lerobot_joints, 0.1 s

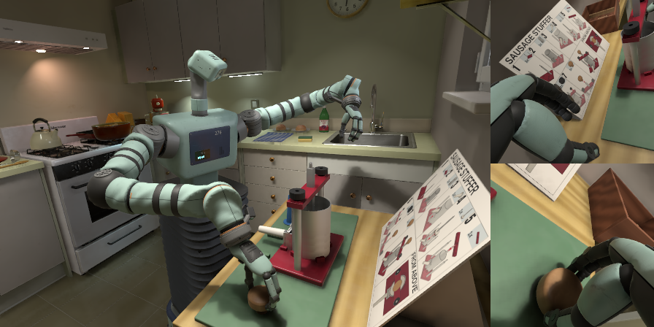R joints 69 57 -58 82 74 -71 65, 649 -259 46, 0 0 -100, 100 0 0, 44, tips 12 10 104, 18 67 105, 4 67 105. L joints 80 92 -54 97 141 -75 28, 509 301 262, -15 -31 -94, -91 42 0, 39, tips 13 -13 104, 18 -65 106, 4 -65 105. Torso joints 226. Base. Camera 976 -551 448, -74 61 -28, 65 76 -6
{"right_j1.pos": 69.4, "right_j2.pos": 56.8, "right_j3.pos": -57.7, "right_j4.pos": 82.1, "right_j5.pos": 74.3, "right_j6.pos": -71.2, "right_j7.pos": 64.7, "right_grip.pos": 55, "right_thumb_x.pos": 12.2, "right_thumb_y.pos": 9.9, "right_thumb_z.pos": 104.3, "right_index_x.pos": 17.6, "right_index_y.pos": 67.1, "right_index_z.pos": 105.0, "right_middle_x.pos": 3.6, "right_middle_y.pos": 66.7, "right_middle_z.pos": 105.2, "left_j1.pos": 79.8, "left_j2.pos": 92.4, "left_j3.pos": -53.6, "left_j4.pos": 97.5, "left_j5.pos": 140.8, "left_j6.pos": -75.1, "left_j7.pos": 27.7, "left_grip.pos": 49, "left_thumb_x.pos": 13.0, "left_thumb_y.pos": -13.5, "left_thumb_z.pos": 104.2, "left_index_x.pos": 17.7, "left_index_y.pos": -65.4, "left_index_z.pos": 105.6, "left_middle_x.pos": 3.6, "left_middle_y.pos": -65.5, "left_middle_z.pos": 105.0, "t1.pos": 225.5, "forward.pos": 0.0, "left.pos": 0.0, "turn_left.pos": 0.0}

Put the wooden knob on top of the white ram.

{"right_j1.pos": 69.4, "right_j2.pos": 56.8, "right_j3.pos": -57.7, "right_j4.pos": 82.1, "right_j5.pos": 74.3, "right_j6.pos": -71.2, "right_j7.pos": 64.7, "right_grip.pos": 37, "right_thumb_x.pos": 14.1, "right_thumb_y.pos": 32.3, "right_thumb_z.pos": 100.3, "right_index_x.pos": 17.6, "right_index_y.pos": 51.2, "right_index_z.pos": 103.0, "right_middle_x.pos": 3.7, "right_middle_y.pos": 57.8, "right_middle_z.pos": 103.3, "left_j1.pos": 79.8, "left_j2.pos": 92.4, "left_j3.pos": -53.6, "left_j4.pos": 97.5, "left_j5.pos": 140.8, "left_j6.pos": -75.1, "left_j7.pos": 27.7, "left_grip.pos": 49, "left_thumb_x.pos": 13.1, "left_thumb_y.pos": -13.2, "left_thumb_z.pos": 104.2, "left_index_x.pos": 17.6, "left_index_y.pos": -66.1, "left_index_z.pos": 105.5, "left_middle_x.pos": 3.6, "left_middle_y.pos": -66.1, "left_middle_z.pos": 104.9, "t1.pos": 225.5, "forward.pos": 0.0, "left.pos": 0.0, "turn_left.pos": 0.0}
